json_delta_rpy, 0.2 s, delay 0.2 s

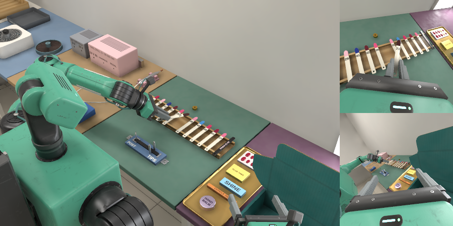R 342 -440 241, 60 79 -14, 76 -61 -22, 110. L 560 94 91, 63 -39 -67, -52 -85 1, 13. Base. Camera -228 -728 1030, 54 55 -63, 70 -72 -3

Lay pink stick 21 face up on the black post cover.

{"left": {"position": {"x": -26.4, "y": 4.6, "z": -0.4}, "rotation": {"roll": 0.2, "pitch": -0.1, "yaw": -13.4}, "grip": 0.08}}
